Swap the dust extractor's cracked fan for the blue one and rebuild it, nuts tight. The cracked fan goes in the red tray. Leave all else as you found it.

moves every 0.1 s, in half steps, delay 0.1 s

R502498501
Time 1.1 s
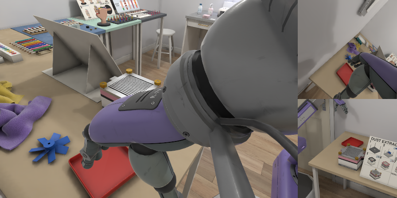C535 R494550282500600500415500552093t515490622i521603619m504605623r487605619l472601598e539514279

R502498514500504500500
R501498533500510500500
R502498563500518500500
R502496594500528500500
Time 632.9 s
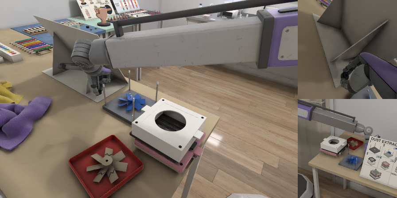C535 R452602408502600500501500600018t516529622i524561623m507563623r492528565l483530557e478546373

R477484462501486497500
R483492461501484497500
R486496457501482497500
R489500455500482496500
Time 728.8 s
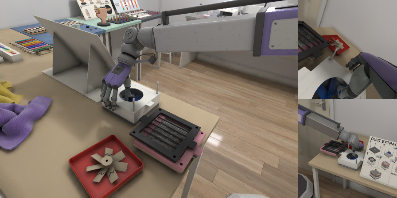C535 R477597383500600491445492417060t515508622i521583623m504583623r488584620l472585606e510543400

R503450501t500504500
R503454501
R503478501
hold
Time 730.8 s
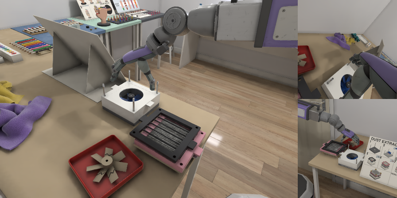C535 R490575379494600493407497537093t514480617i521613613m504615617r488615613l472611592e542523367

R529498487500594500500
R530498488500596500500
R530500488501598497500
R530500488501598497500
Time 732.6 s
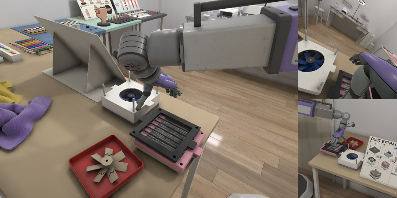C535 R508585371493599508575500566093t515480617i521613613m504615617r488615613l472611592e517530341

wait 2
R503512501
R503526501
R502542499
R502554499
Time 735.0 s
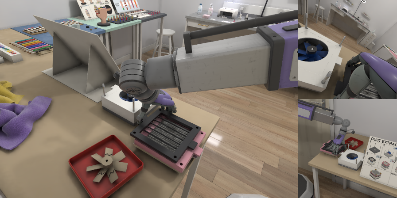C535 R508600371493599508575500566093t516487620i521600620m504603623r488606619l472601599e517543341

Rt499500500i500496501m500495500
Ri500497501m500495500
Rt500509502i500501500m500497501r500499500l500499501
Rt501533503i500493502m500493501r500497501l500497502
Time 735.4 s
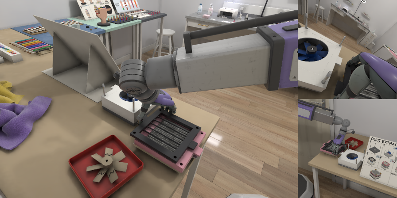C535 R508600371493599508575500566093t515487621i521598621m504599623r488607618l472600599e517543341

Rt503553498i500482503m500487501r500495502
Rt503556494i499475502m500482500r500494502
Rt503557492i499472502m500478499r500493502l500498501
Rt502556492m501477499r500492502l500497501
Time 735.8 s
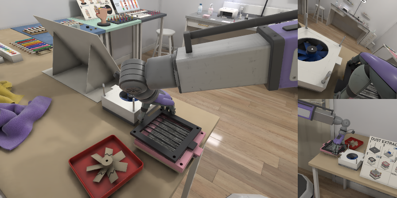C535 R508600371493599508575500566092t516494622i521599620m504601623r488606619l472597601e517543341

Ri500471503
Rr501489503l500498501
hold
hold
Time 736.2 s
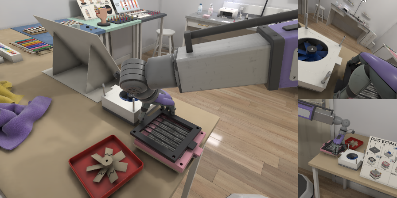C535 R508600371493599508575500566091t517494623i521599621m504601623r488605619l472594602e517543341

R501498502499500498500
R501496502495498496500
R501492502494498494500t500556491
R501486502494498494500
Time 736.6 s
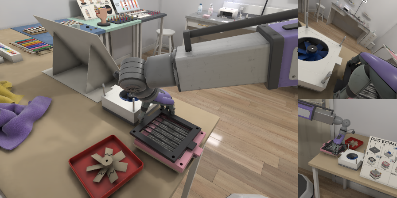C535 R508600371494600505574500567091t518493623i521599621m504600623r488605619l472594603e517543342

R501482502493498497500
R503480501t498556491r501491502
R502482499
R502486499
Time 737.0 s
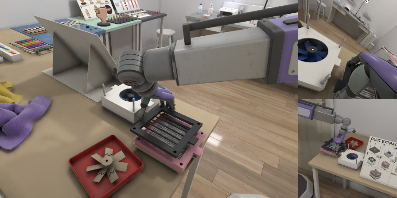C535 R508596371496600502574501568091t517493623i521599621m504600623r488605619l472594603e516540343

R501492502
hold
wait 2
Rt498556492r501490503
hold
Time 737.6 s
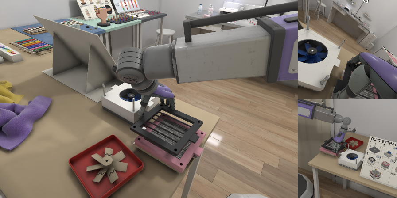C535 R508595371496600502574501568091t517493623i521599621m504600623r488605619l472594603e516538343

hold
R503490501501500502500
R503478501504500502500
R502460499505500504500
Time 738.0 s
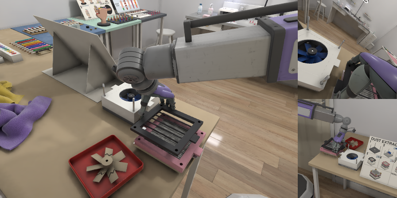C535 R508595371496600503574501568091t516493623i521598621m504600623r488605619l472594603e516538343

R502446499505498504500
R503436501502496503500
R504438502500492500500
R502450503500484500500
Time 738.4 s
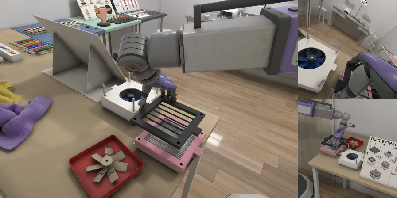C535 R508584371493600506573501569091t516493623i521598621m504600623r488605619l472594603e518529341

R499468503500476500500
R498482504500470500500
R498490504500466500500
R499494503500466500500
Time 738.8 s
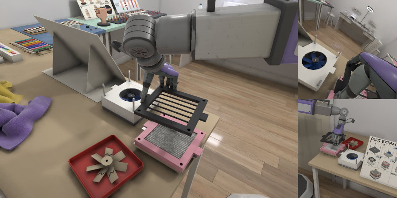C535 R507577371493600505560501580091t516493623i521598621m504600623r488605619l472594603e522523340

R499494503500466500500
R498494504500466500500t499555492
R499494505498466501500
R499496505498466501500
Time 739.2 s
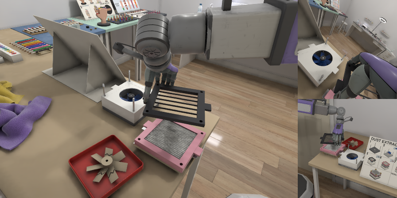C535 R506576372492600503538500592091t516493623i521598621m504600623r488605619l472594603e528522339

R499496505500466500500
R498496504501466502500
R499496503501466502500
R499496503500464500500
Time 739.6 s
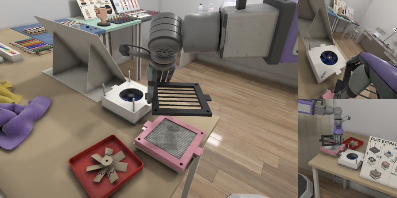C535 R505576373491600500514501599091t516493623i521598621m504600623r488605619l472594603e534522339

R498498504500464500500
R498498504498466501500
R498498504498466501500
R498496504500466500500
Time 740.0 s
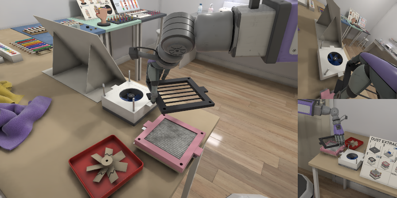C535 R505575373492600498487501599091t516493623i521598621m504600623r488605619l472594603e540521341

R499496505500466500500
R499496505500466500500
R498498504498466501500
R498498504498466501500
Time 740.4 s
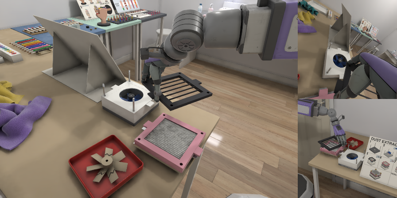C535 R504575374493600496462501593091t516493623i521598621m504600623r488605619l472594603e545521345

R498498504501466502500
R498496504501466502500
R498496504500466500500
R498496504500466500500
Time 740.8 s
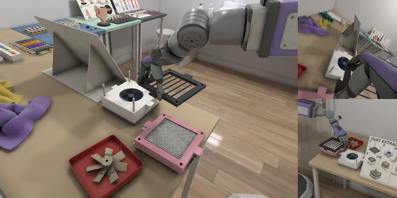C535 R503575374493600494440501580091t516493623i521598621m504600623r488605619l472594603e549521349

R498498504500466500500
R498498504498466501500
R499498505498466501500t499554492i499471502m501477499
R498496504500464500500
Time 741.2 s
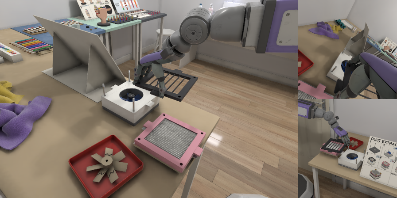C535 R502575375495600492422501562091t516493623i521598621m504600623r488605619l472594603e551521355

R498496504500464500500
R498498504500466500500
R498498504500466500500
R498498504500464500500
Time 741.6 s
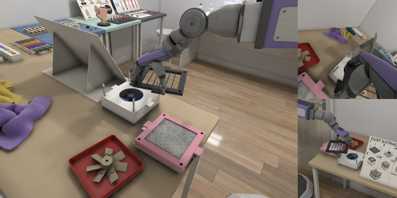C535 R501575375497600491407501537091t516493623i521598621m504600623r488605619l472594603e551521363

R498498504500466500500
R498498504500466500500
R498498504500466500500
R498498504500466500500
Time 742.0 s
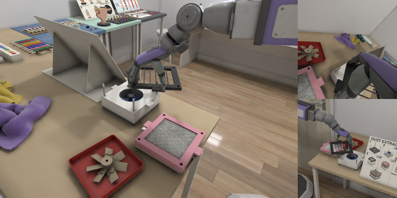C535 R500575376499600491401501515091t516493623i521598621m504600623r488605619l472594603e550521368

R497498502500466500500
R498496504500466500500
R498496504500466500500
R498498504500464500500
